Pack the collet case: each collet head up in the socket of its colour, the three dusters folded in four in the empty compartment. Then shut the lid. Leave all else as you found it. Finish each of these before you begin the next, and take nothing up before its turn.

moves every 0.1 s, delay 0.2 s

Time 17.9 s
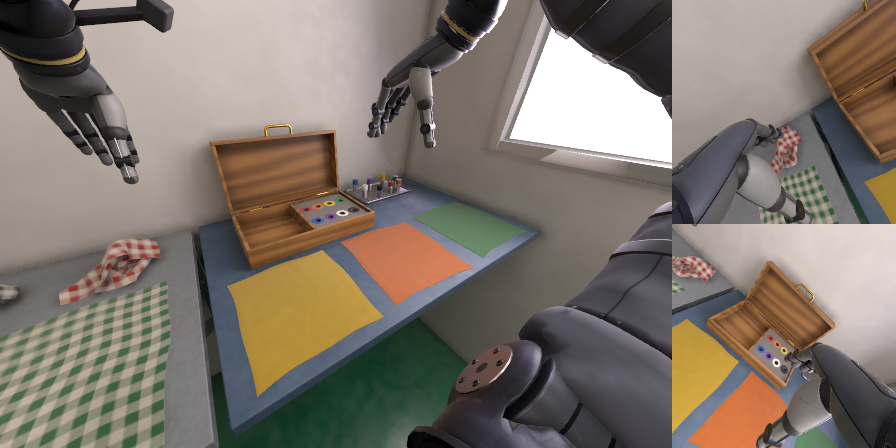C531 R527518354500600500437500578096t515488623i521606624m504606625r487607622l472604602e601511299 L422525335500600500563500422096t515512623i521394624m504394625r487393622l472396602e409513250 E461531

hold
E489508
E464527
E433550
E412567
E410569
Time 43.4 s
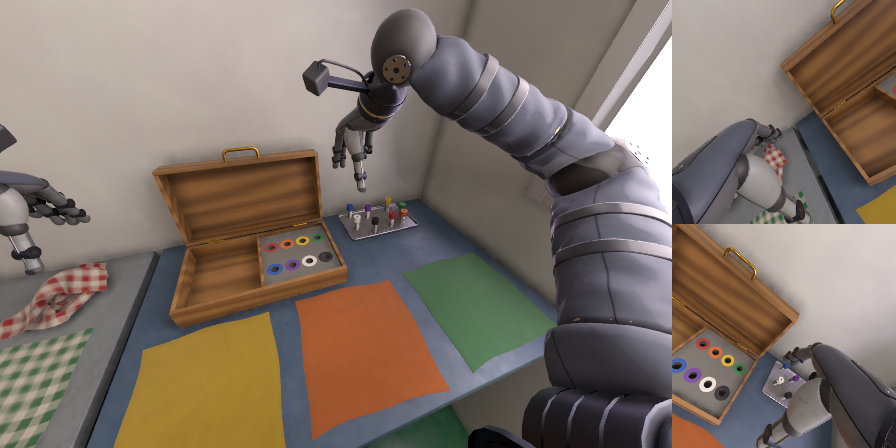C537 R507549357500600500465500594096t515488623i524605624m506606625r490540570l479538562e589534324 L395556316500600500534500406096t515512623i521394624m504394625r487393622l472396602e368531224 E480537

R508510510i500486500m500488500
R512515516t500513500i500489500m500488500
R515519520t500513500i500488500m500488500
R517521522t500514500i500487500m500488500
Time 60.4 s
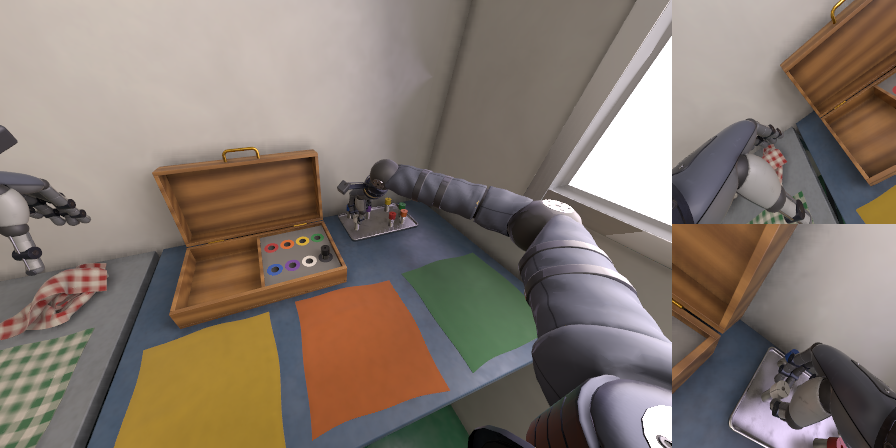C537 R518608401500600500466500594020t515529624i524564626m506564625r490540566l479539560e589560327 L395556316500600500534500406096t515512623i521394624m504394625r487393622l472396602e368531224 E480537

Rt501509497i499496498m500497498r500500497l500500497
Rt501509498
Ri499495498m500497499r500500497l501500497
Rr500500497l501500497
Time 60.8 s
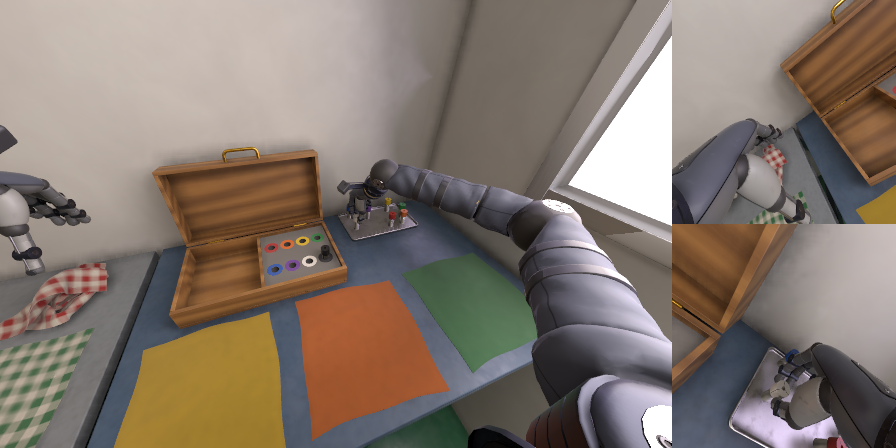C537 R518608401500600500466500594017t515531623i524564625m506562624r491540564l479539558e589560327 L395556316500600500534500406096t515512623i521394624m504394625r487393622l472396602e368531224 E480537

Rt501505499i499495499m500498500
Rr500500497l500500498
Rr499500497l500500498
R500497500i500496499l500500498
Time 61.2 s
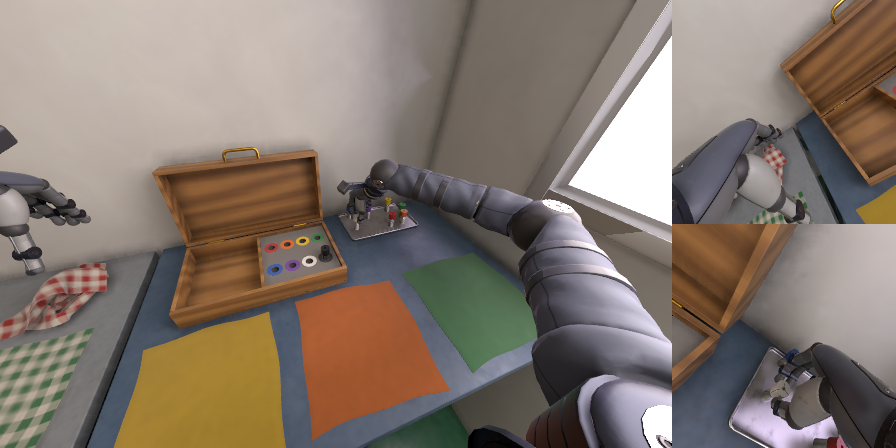C537 R518608401500600500466500594017t515531624i523563625m506562624r491540561l479539555e589560327 L395556316500600500534500406096t515512623i521394624m504394625r487393622l472396602e368531224 E480537

R500493500
R500486500r500501499l500501499
R500481499
R500475499t501507499i499495499m500497499r500501499l500501499
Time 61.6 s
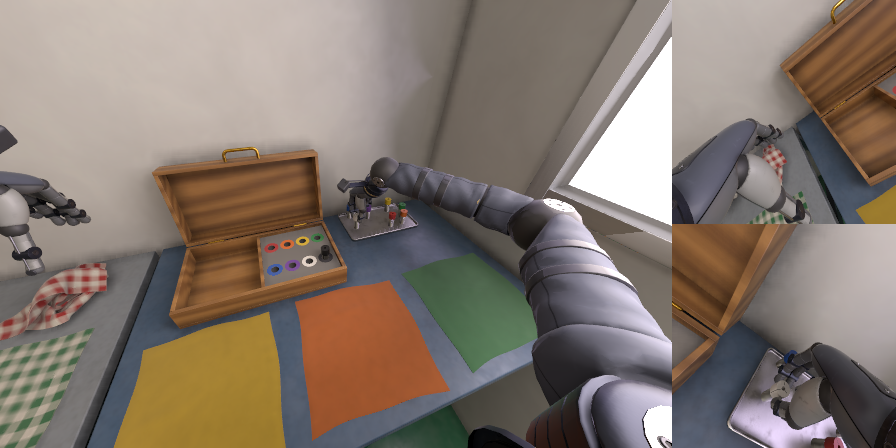C537 R518605401500600500466500594017t515531624i524563625m506562625r490540559l479540553e589559327 L395556316500600500534500406096t515512623i521394624m504394625r487393622l472396602e368531223 E480537

R500470500t501509498r500501499l500501499
R497468497t502510498i499494499
R493468490t502510497i499494498m500496498r500501499l500501499e497484501
R487476481t502511497i499492498r500501499
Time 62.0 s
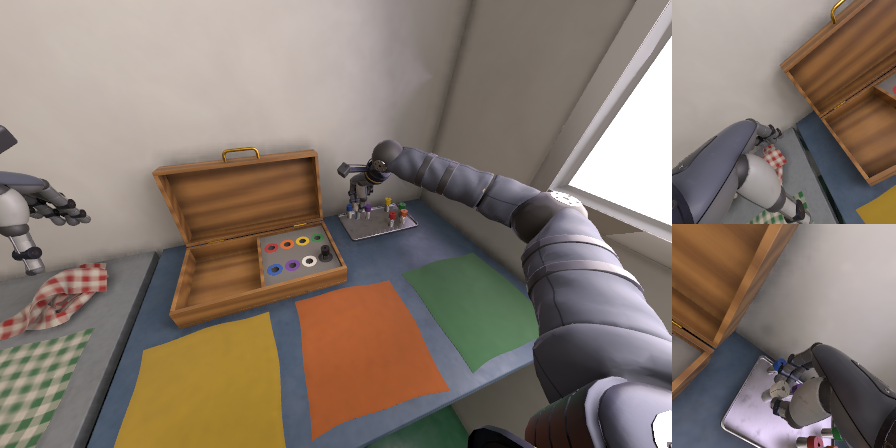C537 R518595401500600500466500594016t515531624i524563626m506562625r490541557l478541552e589556328 L395556316500600500534500406096t515512623i521394624m504394625r487393622l472396602e368531224 E480537

R482487474501500500500m500495498
R478495470r499501499
R477499469
R476500468501500501500
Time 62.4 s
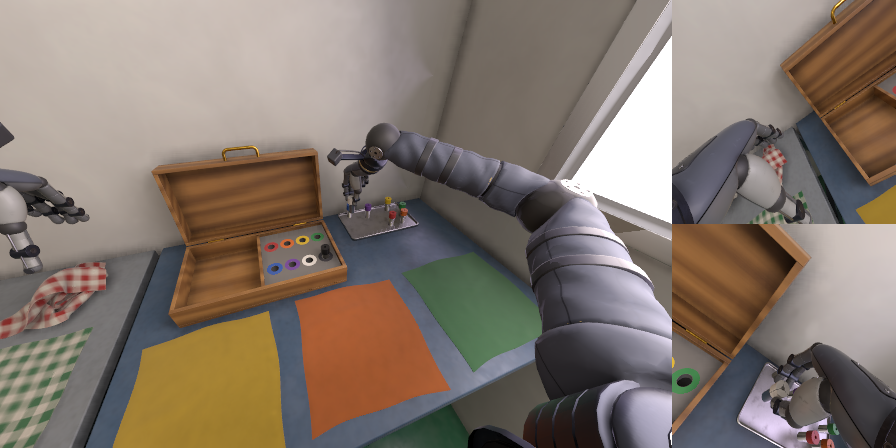C537 R510585390500600501466499594016t515531624i524563626m507561624r490542556l478542551e588551328 L395556316500600500534500406096t515512623i521394624m504394625r487393622l472396602e368531224 E480537

R477500468
R477500468e491496504
R477500468500500500500e488495505
R477500468501500500500e487494505
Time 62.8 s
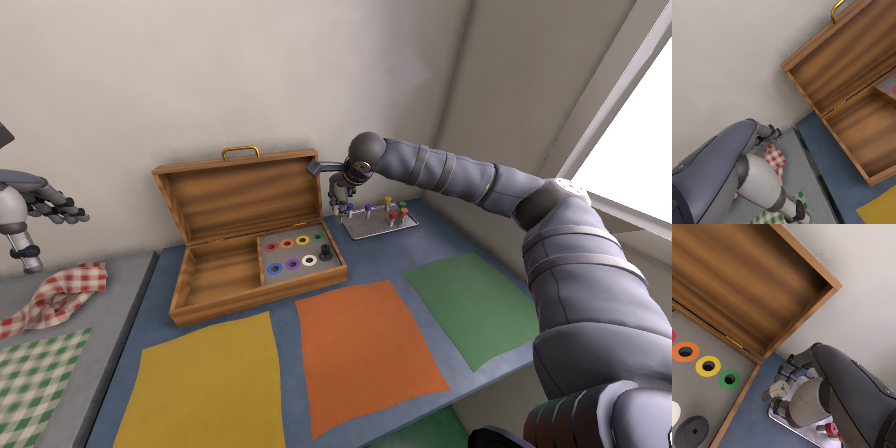C537 R500586377499600502467497594016t515531624i524562626m507561624r490542556l478542551e586550329 L395556316500600500534500406096t515512623i521394624m504394625r487393622l472396602e368531224 E480537

R477500468
R477499469501500500500
R478501469
R481506473
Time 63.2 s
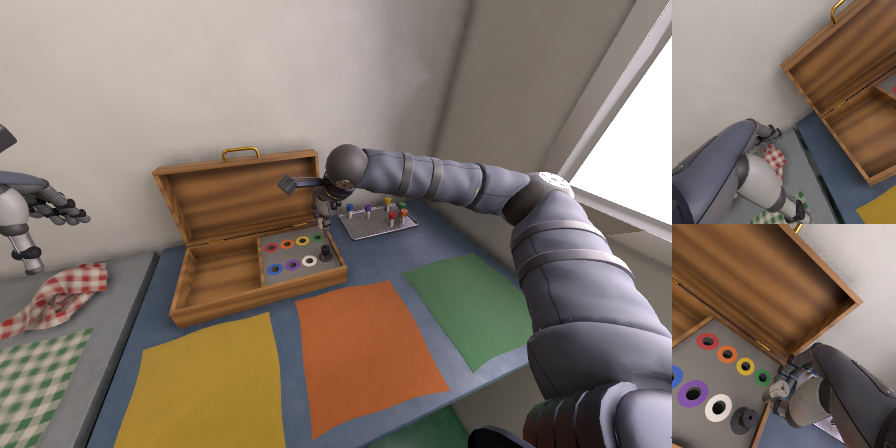C537 R490586363499600504467496594016t515531624i524562626m507561624r489542556l478542551e579549331 L395556316500600500534500406096t515512623i521394624m504394625r487393622l472396602e368531224 E480537

R486514481500500500500
R492518489
R497518495
R499515498
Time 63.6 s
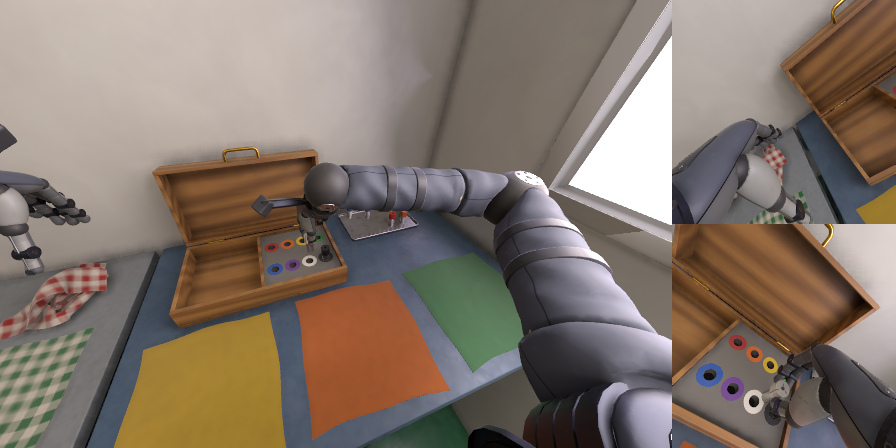C537 R484591354499600505467495594016t515531624i524562626m507561624r490542556l478542551e574551333 L395556316500600500534500406096t515512623i521394624m504394625r487393622l472396602e368531224 E480537

R500510500
R500506500
hold
hold
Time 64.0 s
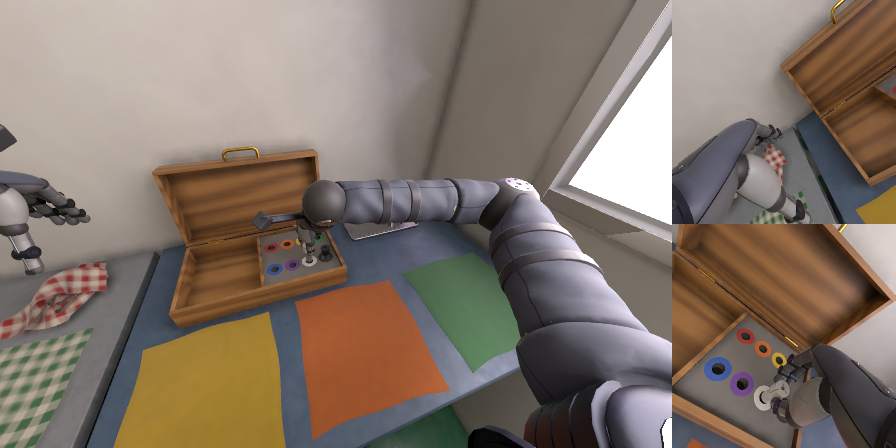C537 R483596354499600504467495594016t515531624i524562626m507561624r490542556l478542551e573553334 L395556316500600500534500406096t515512623i521394624m504394625r487393622l472396602e368531224 E480537

hold
R501500501500500501500
R501501501500500502500
R501501501
R501501500
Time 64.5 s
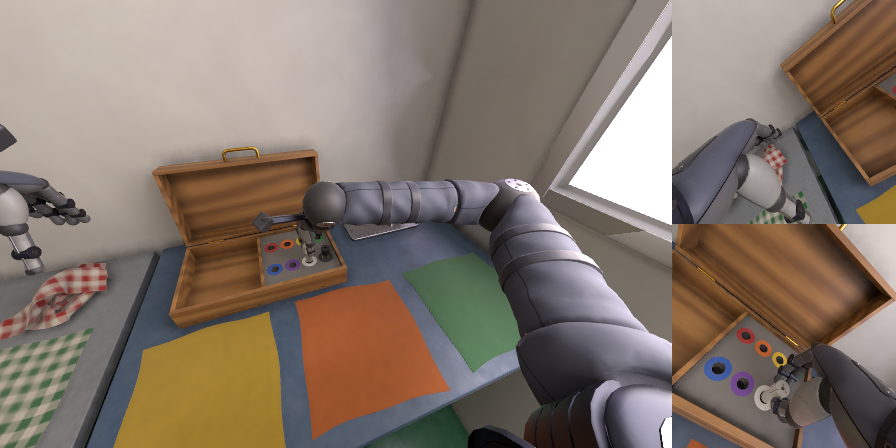C537 R483597354498600504467495594016t515531624i524562626m507561624r489542556l478542551e574554333 L395556316500600500534500406096t515512623i521394624m504394625r487393622l472396602e368531224 E480537

R500502500
R500502499
R500503499
R500504500
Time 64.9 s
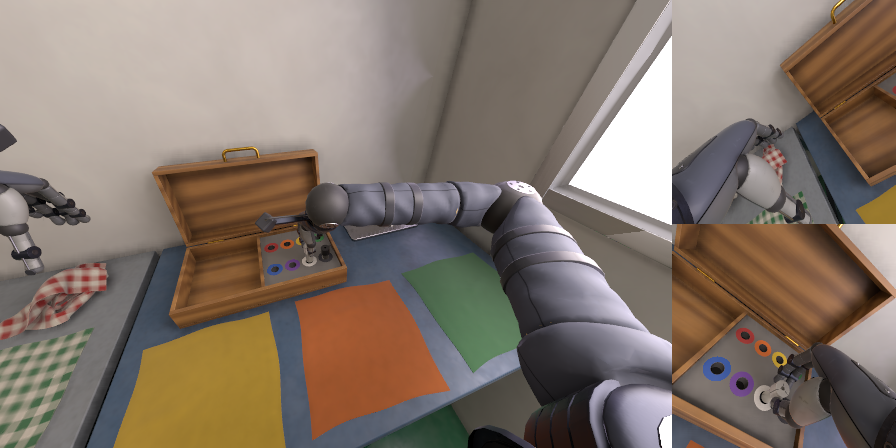C537 R483597354497600504467495594016t515531624i524562626m507561624r489542556l478542551e574554333 L395556316500600500534500406096t515512623i521394624m504394625r487393622l472396602e368531224 E480537

R500504500e499500500
R500504500e499499500
R500505500t503511497m499496499r500501500e500501500
R500506500e500503500
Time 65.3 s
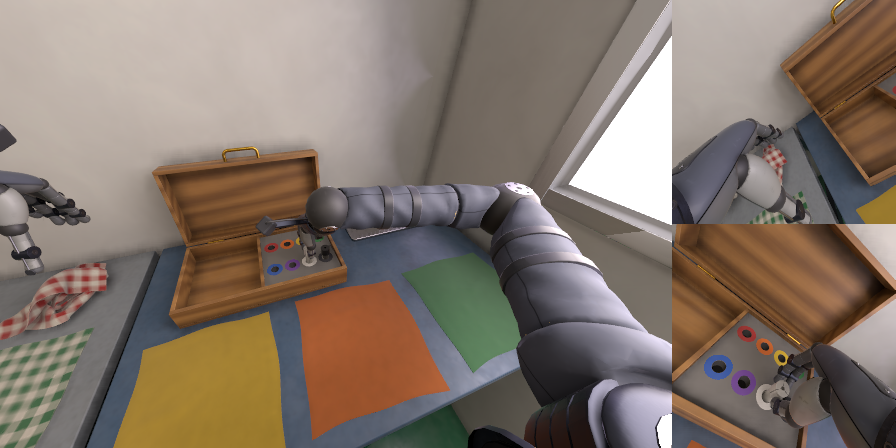C537 R483599354497600504467495594016t515531624i524562626m507561624r489542556l478542551e574555333 L395556316500600500534500406096t515512623i521394624m504394625r487393622l472396602e368531224 E480537

R500505500e499503500
R500504500e500501500
R500502499
R501501499
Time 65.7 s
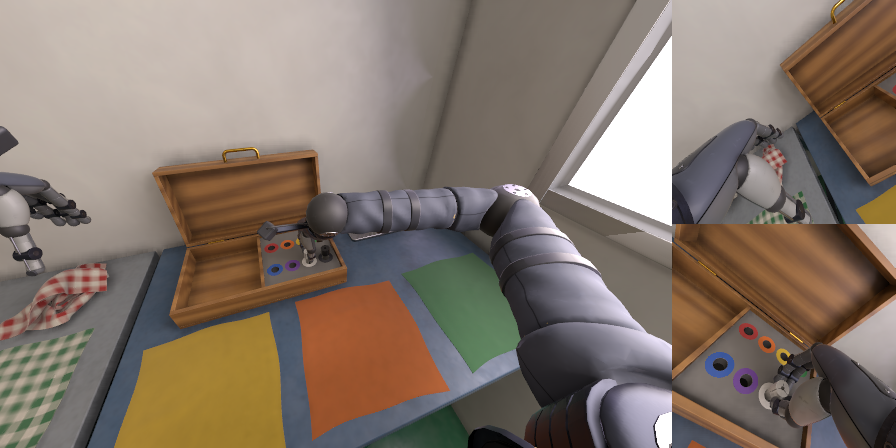C537 R483602354497600504467495594015t516531624i524563626m506560624r490543556l478542551e574556333 L395556316500600500534500406096t515512623i521394624m504394625r487393622l472396602e368531224 E480537

hold
R500501500
Rt501511497i498491497m500498499
hold
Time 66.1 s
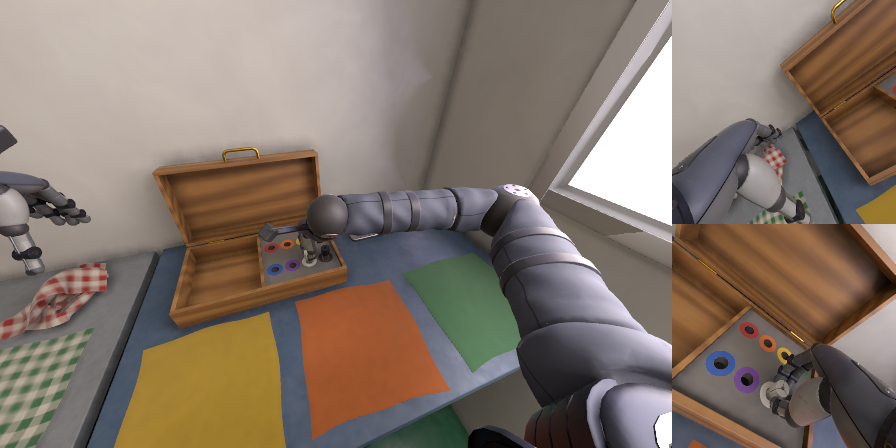C537 R483602354497600505467495594015t516531624i524563626m506560624r490543556l478542551e575556333 L395556316500600500534500406096t515512623i521394624m504394625r487393622l472396602e368531224 E480537

Rt500508498i498494498
Rt500503500i500498500m500499500
Rt500499500i500501500m500501500
Rt501498500i501502500m500502500
Rt501497500i500503500m500504500
Rt501496500i500504500m500505500
Rt499492500i500509500m500510501r500499502l501498502
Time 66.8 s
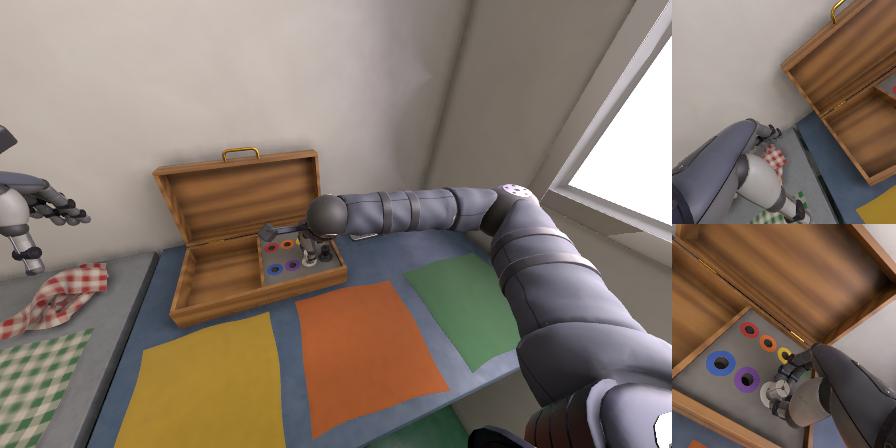C537 R483602354497600504467495594019t516529624i524565626m506562624r490543556l478542551e574556333 L395556316500600500534500406096t515512623i521394624m504394625r487393622l472396602e368531224 E480537

R500499500r500498506l500499503
Ri499505500r500499504l501498506
Rm500503500r500499503l500499504
Rr500500502
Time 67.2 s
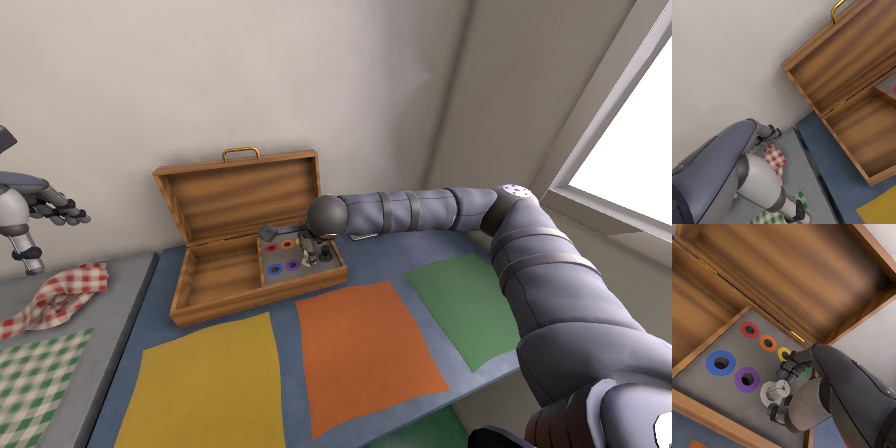C537 R483602354497600504467495594036t516521624i524573626m506572625r490541561l478540554e574556333 L395556316500600500534500406096t515512623i521394624m504394625r487393622l472396602e368531224 E480537

Rl500500502
Rr500500502
Rr500500502
R500499500r500500502l501500502
Rr500500502
hold
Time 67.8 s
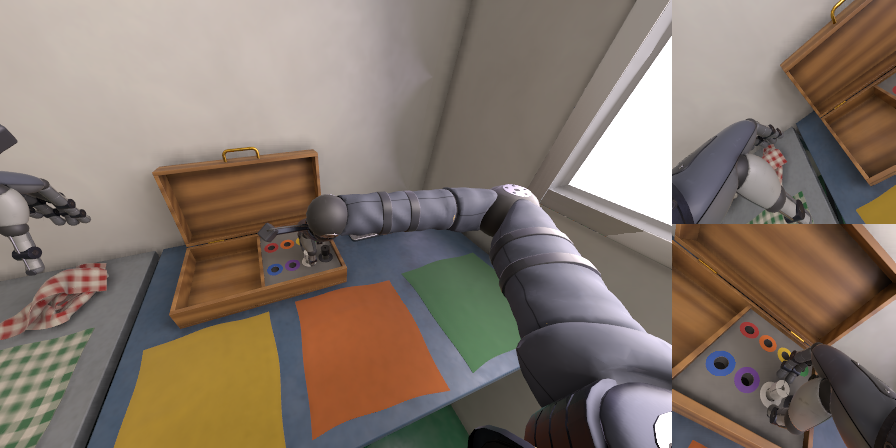C537 R483602354497600504467495594038t516521624i523574626m506573625r490541564l478539558e574556333 L395556316500600500534500406096t515512623i521394624m504394625r487393622l472396602e368531224 E480537

hold
R500494500r500499501
R501487500
R502480503
R505478507
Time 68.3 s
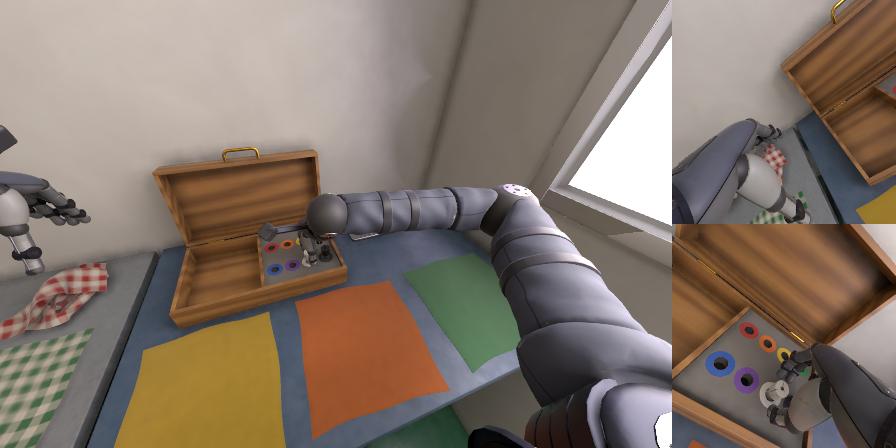C537 R483600354497600504467495594038t516521624i523574626m506573625r490540566l479539560e575555333 L395556316500600500534500406096t515512623i521394624m504394625r487393622l472396602e368531224 E480537

R513483517
R520489526499500500500
R524495533
R526498535499500499500e517498493
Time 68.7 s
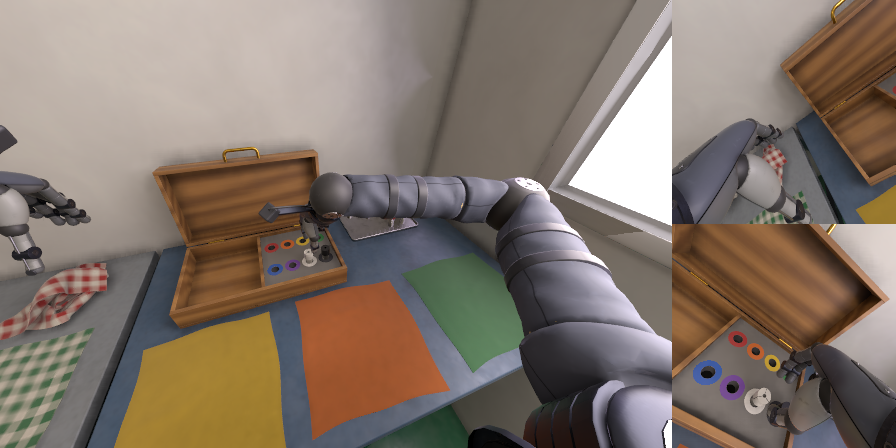C537 R487593359497600504467495594038t515521624i523574626m506573625r490540566l479539560e579552332 L395556316500600500534500406096t515512623i521394624m504394625r487393622l472396602e368531224 E480537

R526500536
R526500536
R526500536500500500500
R526500536499500500500
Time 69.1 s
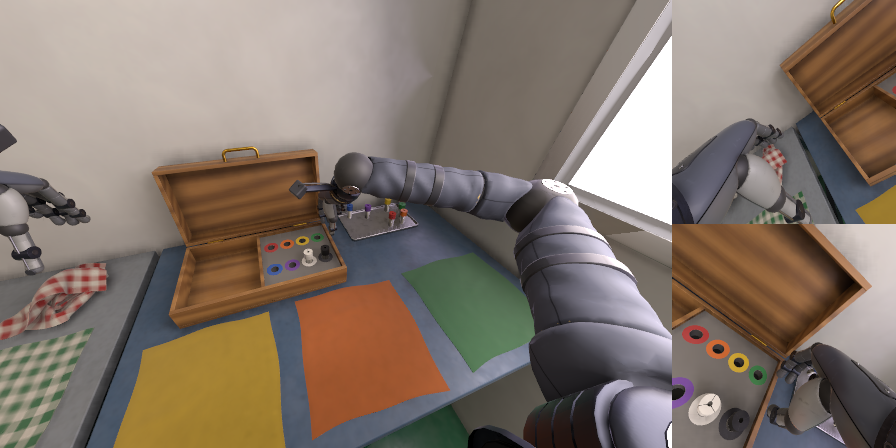C537 R498591375498600503467497594038t515521624i523574626m506573625r490540566l479539560e586552329 L395556316500600500534500406096t515512623i521394624m504394625r487393622l472396602e368531224 E480537

R526500536
R526500536
R526500535500500499500e503498498
R526500535
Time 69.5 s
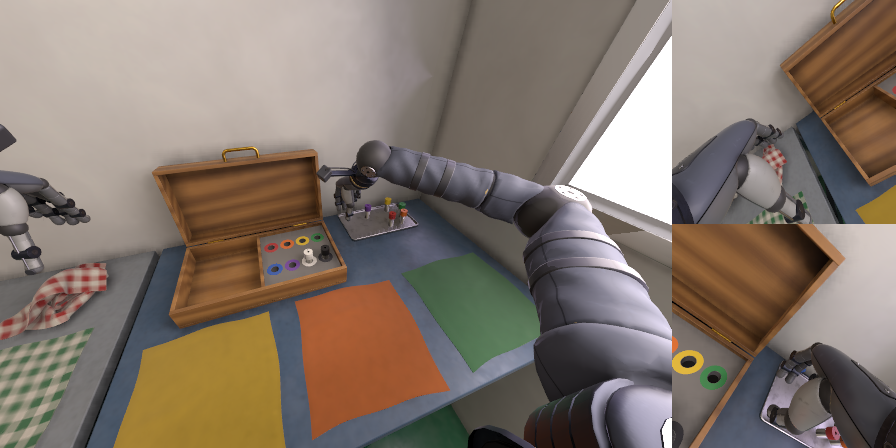C537 R510592390498600501467498594038t515521624i523574626m506573625r490540566l479539560e589554327 L395556316500600500534500406096t515512623i521394624m504394625r487393622l472396602e368531224 E480537

R526499536
R525500535500500500500
R523503532499500500500
R520507528
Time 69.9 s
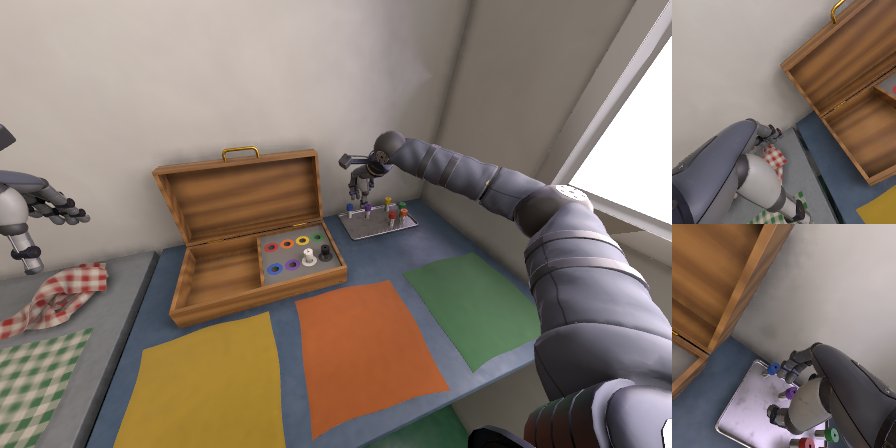C537 R521591406499600501466499594038t515521624i523574626m506573625r490540566l479539560e588554328 L395556316500600500534500406096t515512623i521394624m504394625r487393622l472396602e368531224 E480537

R514513519
R508518510
R503516504
R500512501
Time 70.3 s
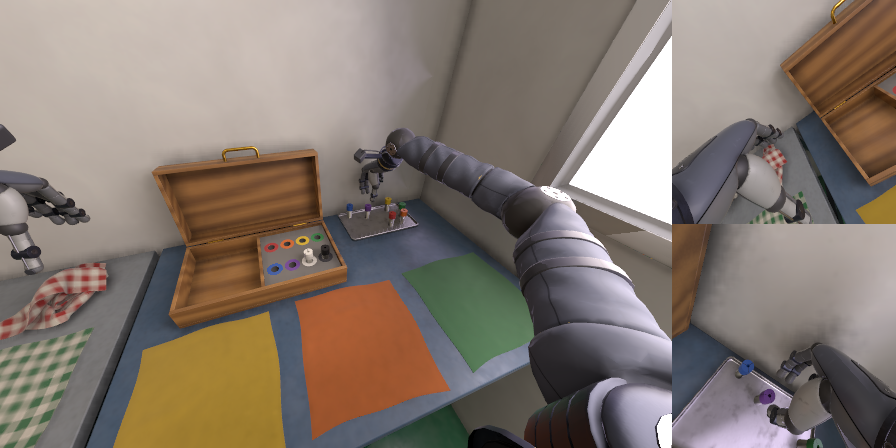C537 R528596416499600499466500594038t515521624i523574626m506573625r490540566l479539560e585556330 L395556316500600500534500406096t515512623i521394624m504394625r487393622l472396602e368531224 E480537

hold
hold
hold
R500503500t500503500i500497500m500499500
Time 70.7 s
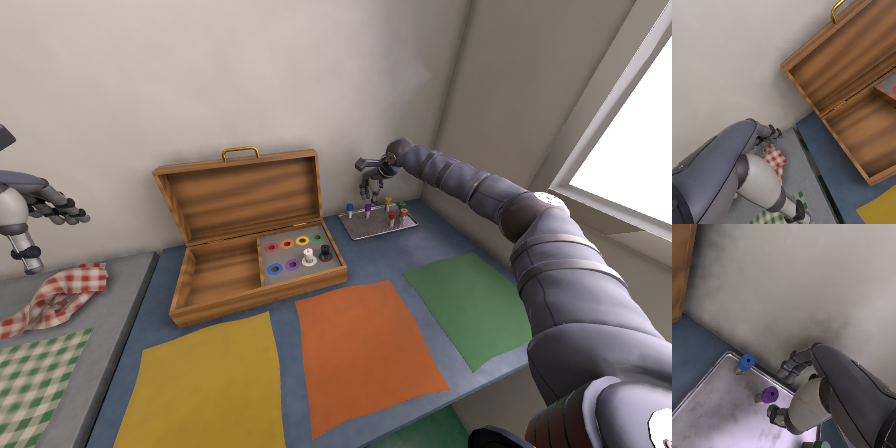C537 R529600417499600500466500594038t515521624i523574626m506573625r490540566l479539560e585558330 L395556316500600500534500406096t515512623i521394624m504394625r487393622l472396602e368531224 E480537

R500506500t500507499i500495499m500497499r500501498l500500498
R500509499t500502500i500497500m500499500r500501500l500499500
R500510499i500500499m500499500
R500511499t499497500i500501500r500500501l500500501e500500501
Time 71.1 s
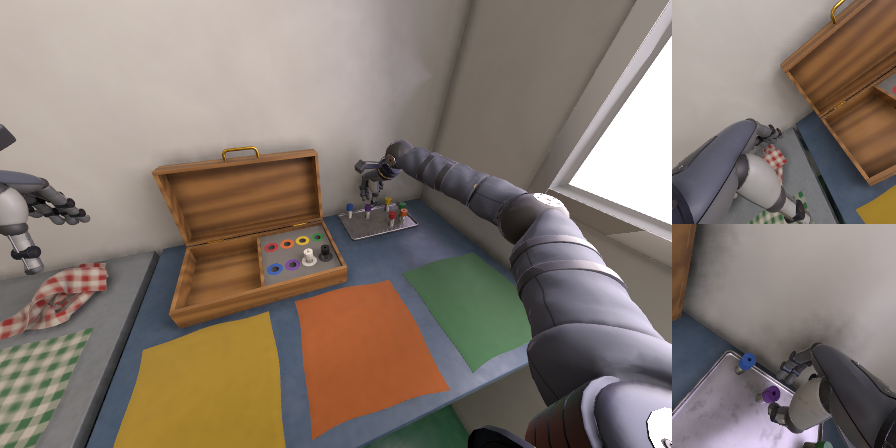C537 R529602417499600500466500594030t516525624i523570625m506571625r490541565l479539559e585559329 L395556316500600500534500406096t515512623i521394624m504394625r487393622l472396602e368531224 E480537

R500510499
R500508500
R500506500
R500503500
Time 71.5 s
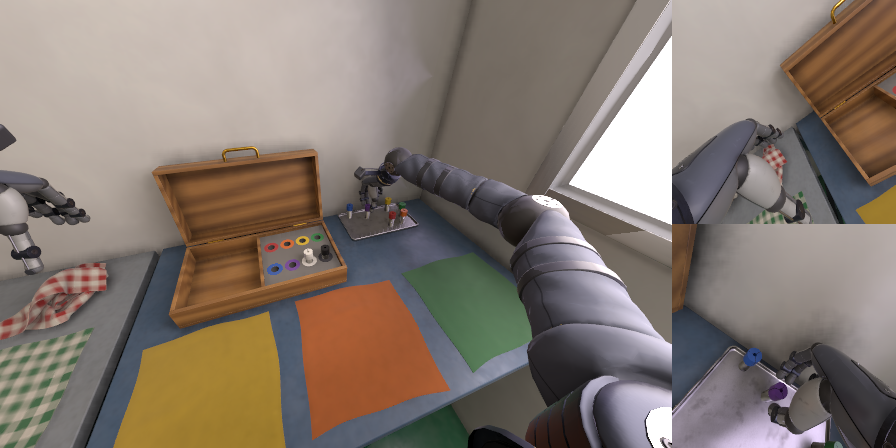C537 R529606417499600500466500594034t515523624i523571625m506571625r490541566l478539560e585559329 L395556316500600500534500406096t515512623i521394624m504394625r487393622l472396602e368531224 E480537

hold
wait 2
Rt500508500i500492500m500492500
Rt500502500i500499500m501500500
Rt501506499i500497499m500498499r500500499l501500499
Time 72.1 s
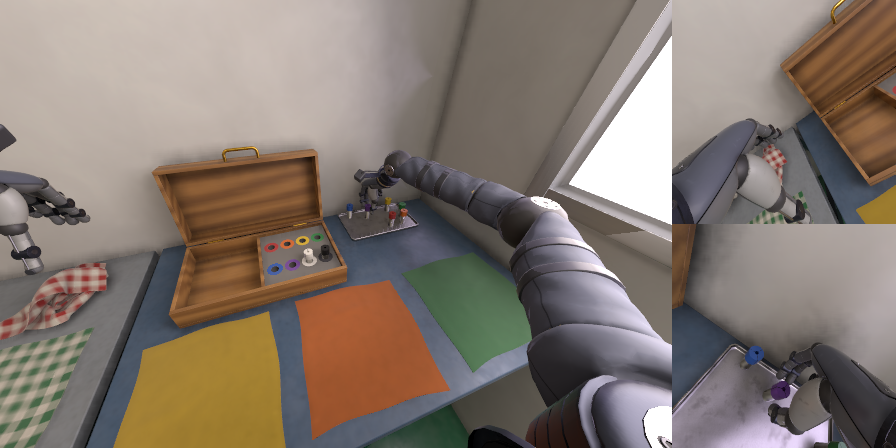C537 R529607417499600500466500594034t515522624i523571625m506571625r490541566l478539560e585560329 L395556316500600500534500406096t515512623i521394624m504394625r487393622l472396602e368531224 E480537

Rt500503500i500495500m500495500r500499500l501500500
Ri500496500m500496500
Ri500496501m500496501
Rt500503500i500497500m500496500
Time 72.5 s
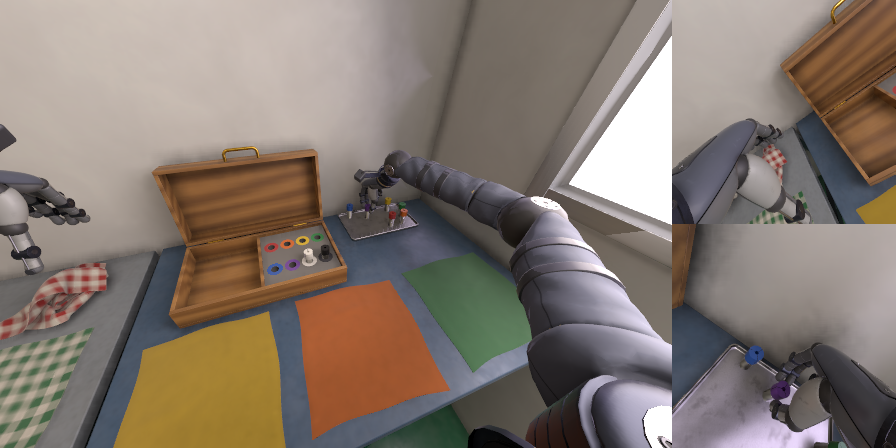C537 R529607417499600500466500594022t515529624i524565625m506566625r490540566l479539559e585560329 L395556316500600500534500406096t515512623i521394624m504394625r487393622l472396602e368531224 E480537

hold
Rt500501500m500500499
Rt501505499i499496499m500499499r500501498l500500498
Rt501507498m500498499r500500497
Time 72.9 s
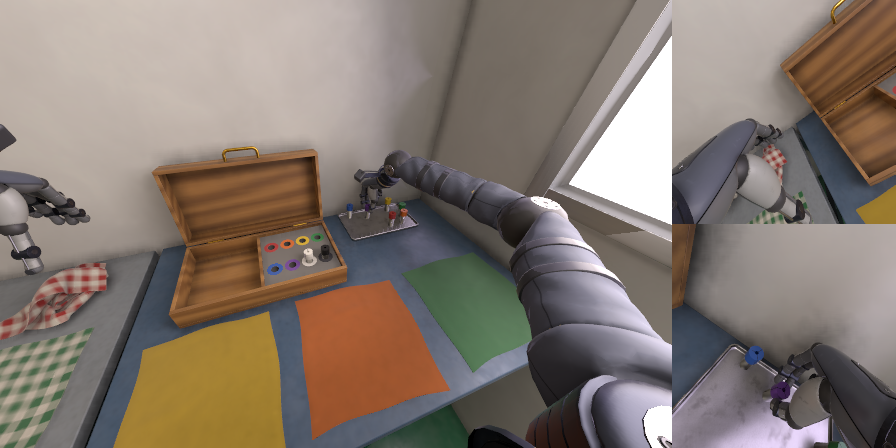C537 R529607417499600500466500594018t515530624i524562626m506562625r490540566l479539560e585560329 L395556316500600500534500406096t515512623i521394624m504394625r487393622l472396602e368531224 E480537

Rt501508498i499494498m500496499l501500497
Rr500500497
Rr500500497l501500497
Rt500508498r500500497
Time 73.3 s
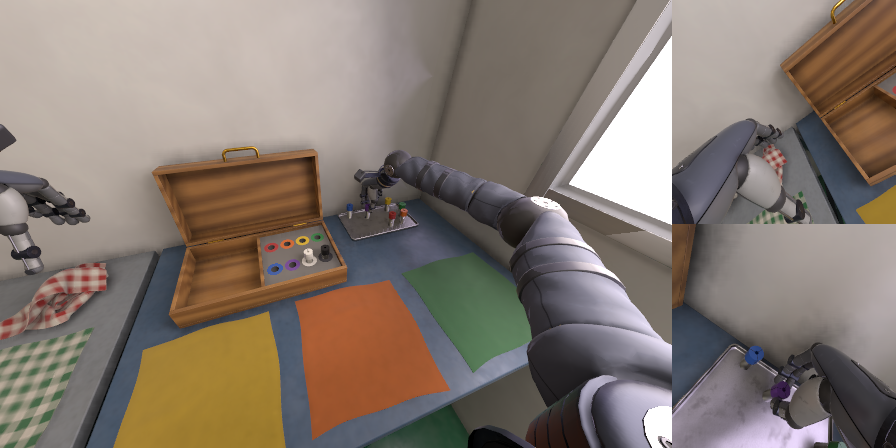C537 R529607417499600500466500594016t515531624i524562626m506561625r490540563l479539557e585560329 L395556316500600500534500406096t515512623i521394624m504394625r487393622l472396602e368531224 E480537

Rr500500497l500500498
Rr500500497l500500498
R500497500t501509498l500500498
R500492500r500501498l500501498
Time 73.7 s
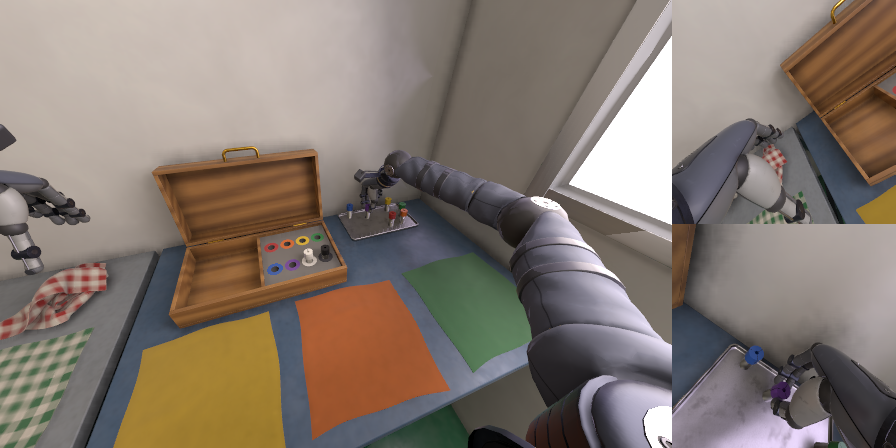C537 R529607417499600500466500594016t515531624i524561625m506561625r490540559l479539554e585560329 L395556316500600500534500406096t515512623i521394624m504394625r487393622l472396602e368531224 E480537

R500485500
R500480499m500496499l500501499
R500474499500500499500t502510497i499494498r500501499l500501499
R500469500t502511497m500496498
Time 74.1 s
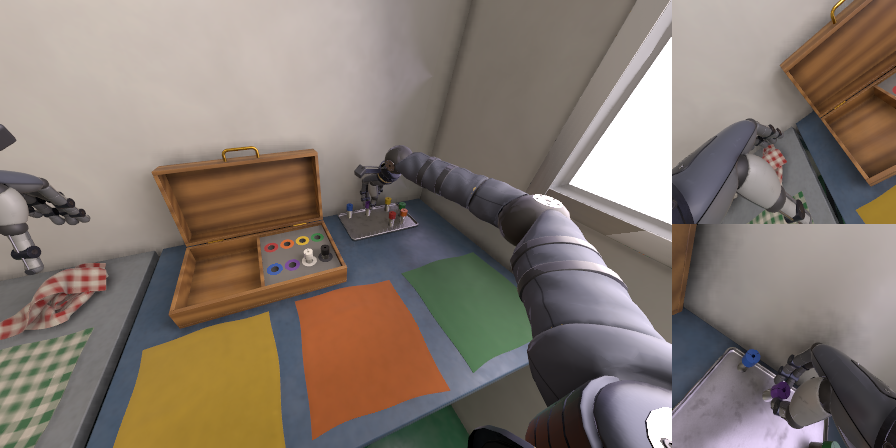C537 R529602417499600500466500594016t515531624i524562625m506562625r490540558l479540552e585558329 L395556316500600500534500406096t515512623i521394624m504394625r487393622l472396602e368531224 E480537

R496467497r499501499l500501499
R490469489r499501499
R484476480
R479488474e505492497
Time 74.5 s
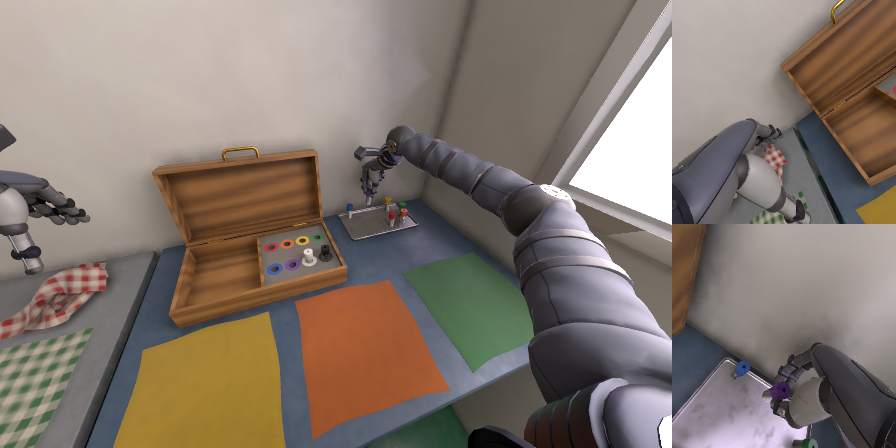C537 R527589415500600500466500594016t515531624i524562625m506561624r490541556l478541551e584553329 L395556316500600500534500406096t515512623i521394624m504394625r487393622l472396602e368531224 E480537

R475497471e505495497
R474500470e502497499
R474500469
R474500469
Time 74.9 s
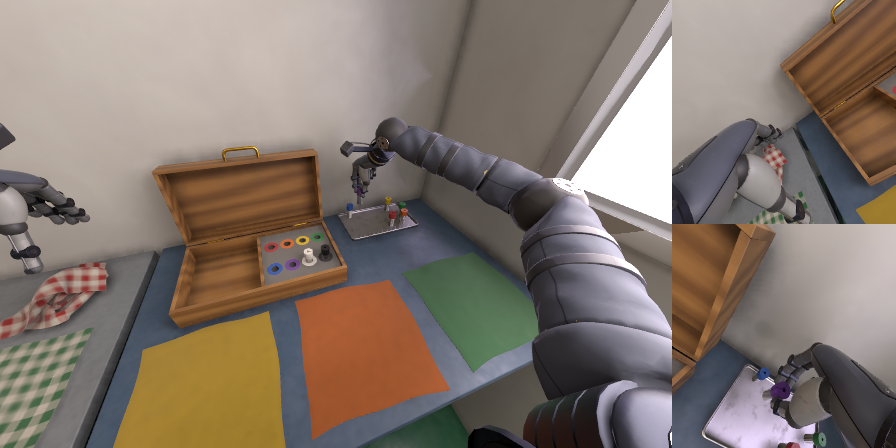C537 R517586403500600500467500594016t515531624i524562625m506561624r490542556l478542551e586551329 L395556316500600500534500406096t515512623i521394624m504394625r487393622l472396602e368531224 E480537

R474499469
R474499469
R474500470499500501500
R474500470e492495503
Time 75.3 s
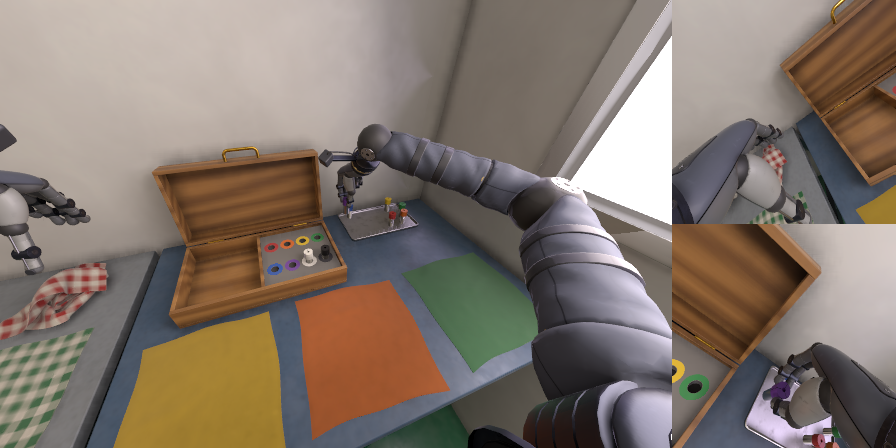C537 R505586389500600500467500594016t515531624i524562625m506561624r490542556l478542551e585550329 L395556316500600500534500406096t515512623i521394624m504394625r487393622l472396602e368531224 E480537

R474500469
R474499469
R474499470
R474499470
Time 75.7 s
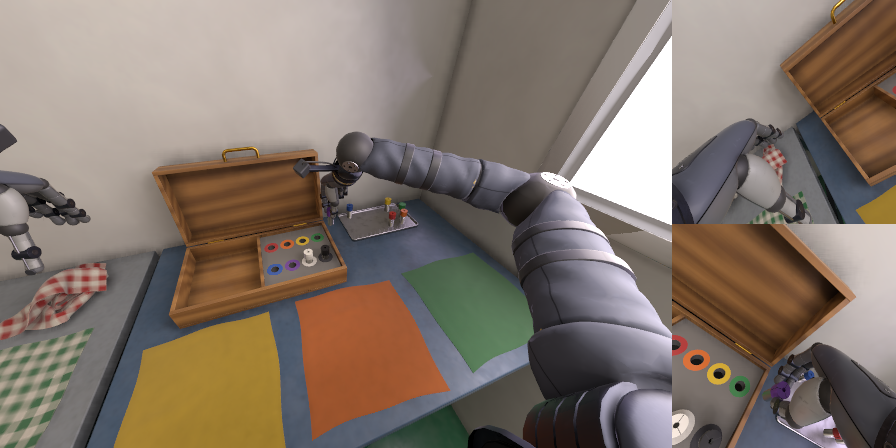C537 R494586376499600500467500594016t515531624i524562625m506561624r490542556l478542551e580549331 L395556316500600500534500406096t515512623i521394624m504394625r487393622l472396602e368531224 E480537

R474500469
R474500469e480493505
R475500470499500500500
R475500471
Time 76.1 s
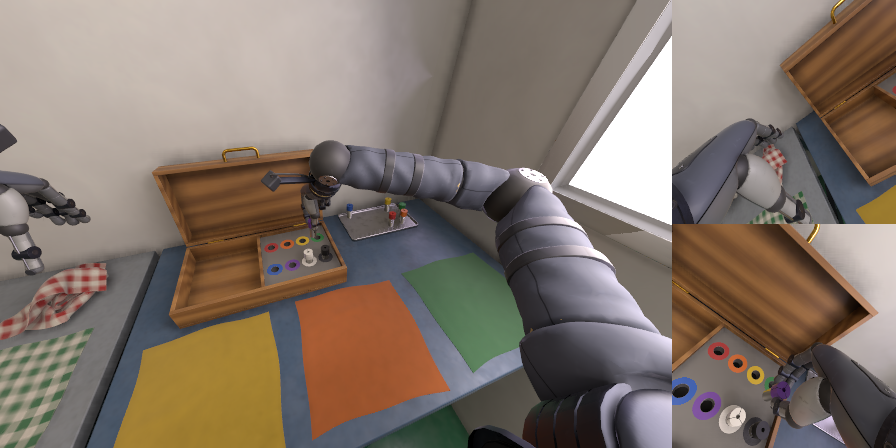C537 R484586364499600500467500594016t515531624i524562625m506561624r490542556l478542551e574548333 L395556316500600500534500406096t515512623i521394624m504394625r487393622l472396602e368531224 E480537

R479505475
R484513481
R491518488
R496518495
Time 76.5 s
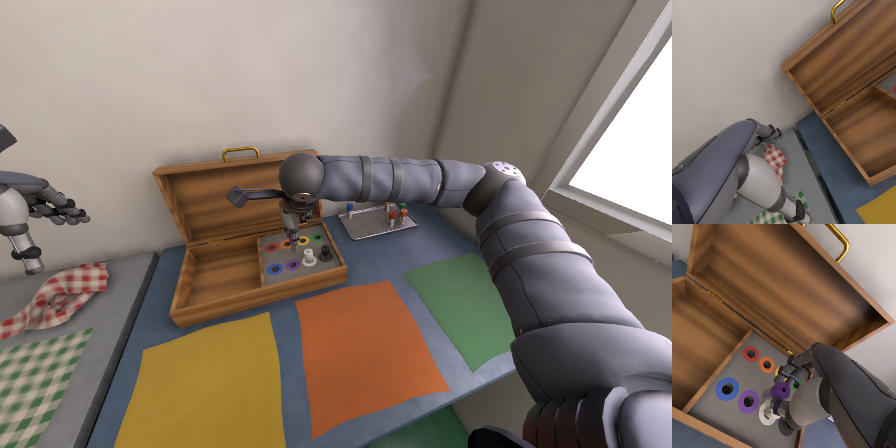C537 R474588353499600499467501594016t515531624i524562625m506561624r490542556l478542551e565546335 L395556316500600500534500406096t515512623i521394624m504394625r487393622l472396602e368531224 E480537

R499515499
R500510500
R500505500
hold
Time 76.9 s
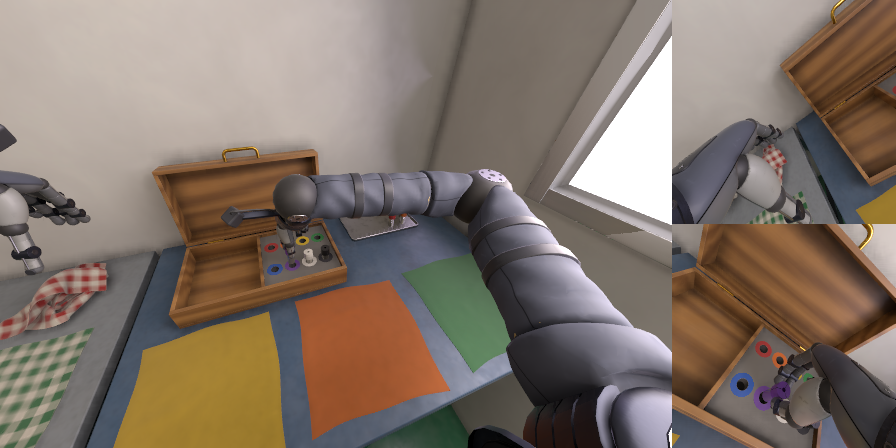C537 R472595350499600499467501594016t515531624i524562625m506561624r490542556l478542551e562551336 L395556316500600500534500406096t515512623i521394624m504394625r487393622l472396602e368531224 E480537

hold
hold
R501501499501500499500
R501502499
R500502500
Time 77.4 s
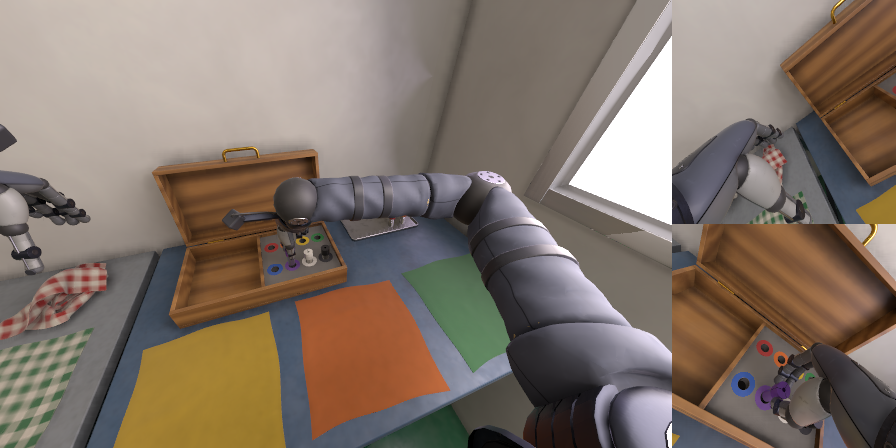C537 R472596350500600499467501594016t515531624i524562625m506561624r490542556l478542551e562551336 L395556316500600500534500406096t515512623i521394624m504394625r487393622l472396602e368531224 E480537

R500502500
R500502500
R500502500
R500503500
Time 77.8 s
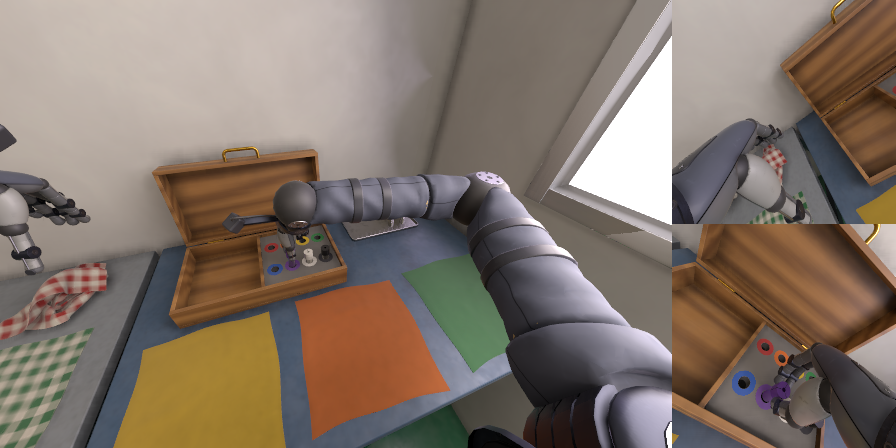C537 R473597350500600500467500594016t515531624i524562625m506561624r490542556l478542551e562551336 L395556316500600500534500406096t515512623i521394624m504394625r487393622l472396602e368531224 E480537

R501504500
R501505500
R500505500
R500505500
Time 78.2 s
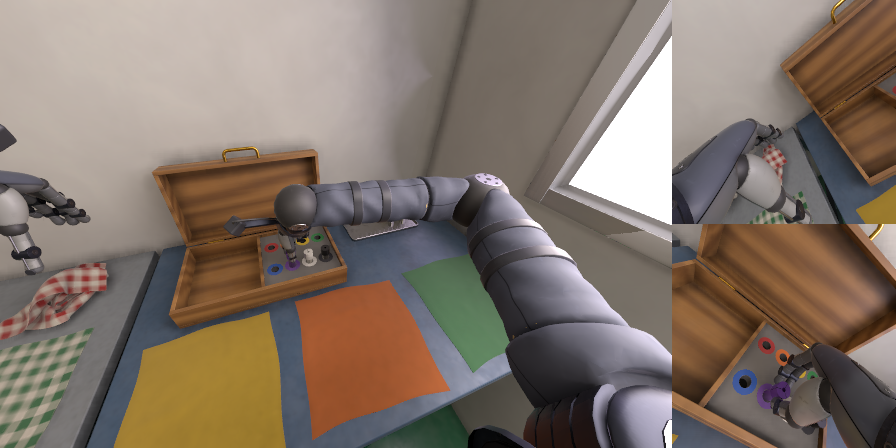C537 R473599350500600500467500594016t515531624i524562625m506561624r490542556l478542551e562552336 L395556316500600500534500406096t515512623i521394624m504394625r487393622l472396602e368531224 E480537

R500505500
R500504500e501499500
R500504499
hold
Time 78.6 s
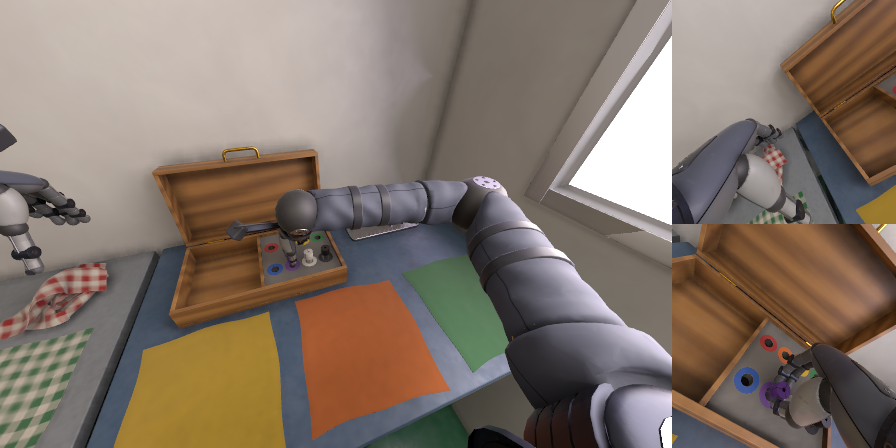C537 R473602350500600500467500594016t515531624i524562625m506561624r490542556l478542551e562553336 L395556316500600500534500406096t515512623i521394624m504394625r487393622l472396602e368531224 E480537

R500502500
hold
hold
Rt501508498i500496499r500501500
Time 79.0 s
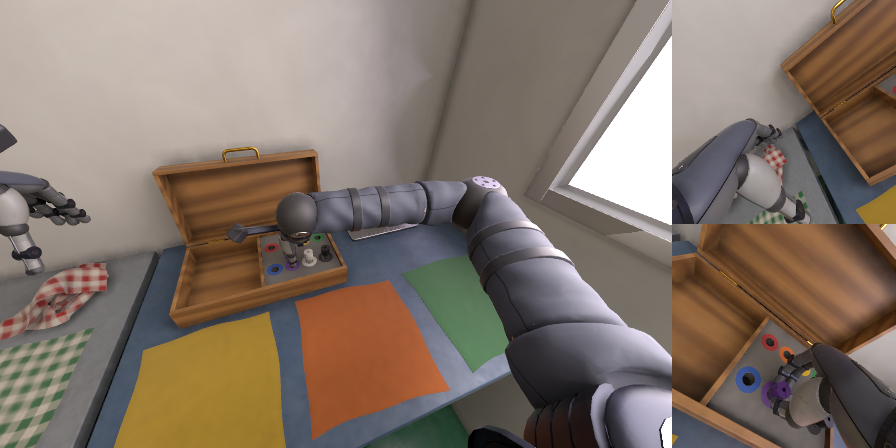C537 R472602350500600500467500594015t515531624i524562625m506561624r490542556l478542551e562553336 L395556316500600500534500406096t515512623i521394624m504394625r487393622l472396602e368531224 E480537

Rt500503500i500499500m500499500
R500500500t500499500i500501500m500501500r500499500
Rt500498500i499502500m500502500r500499500
Rt500497500i500503500m500503500
Rt500496500i500504500m500504500
Rt500492500i500509500m500509501r500499504l500499504
Rr500499503l500499503
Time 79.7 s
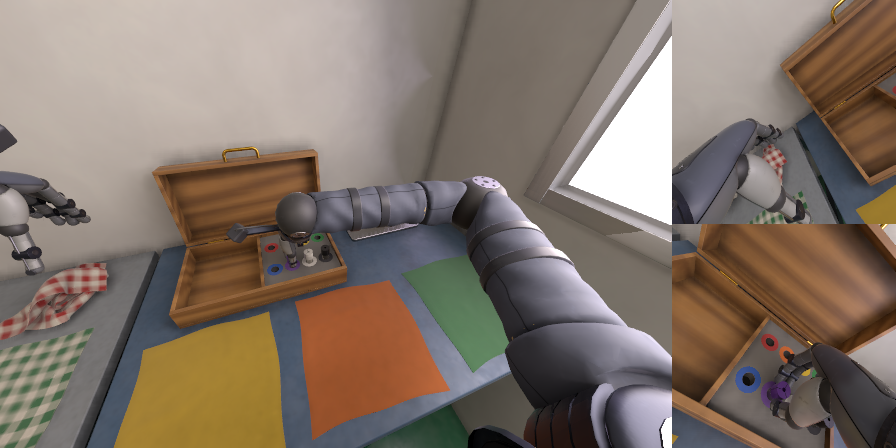C537 R473602350500600500467500594021t515528624i524564626m506564625r490541556l478542551e562553336 L395556316500600500534500406096t515512623i521394624m504394625r487393622l472396602e368531224 E480537

Rr500499507l501498506
Rm500502500l500500503
Rm500501500l500500503
Rr500500502l500500502
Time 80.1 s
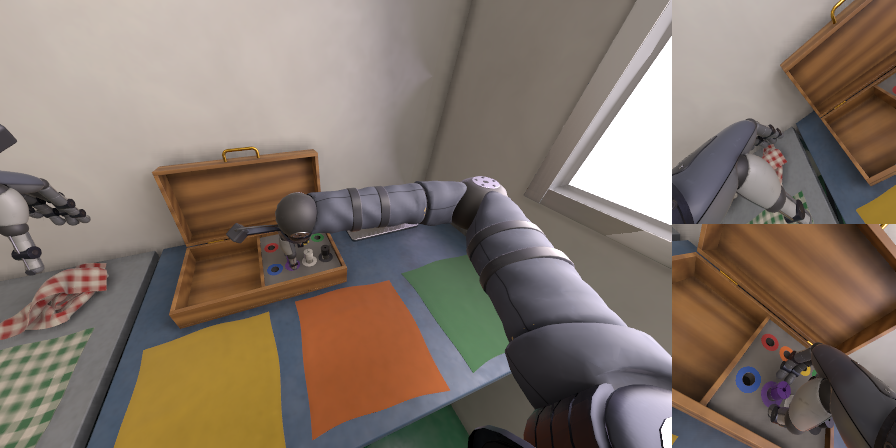C537 R472602350500600500467500594036t515521624i524573626m506572625r490540562l478540556e562553336 L395556316500600500534500406096t515512623i521394624m504394625r487393622l472396602e368531224 E480537

Rr500500502
Rr500500502
Rl501500501
R500499500
hold
Rl500499501
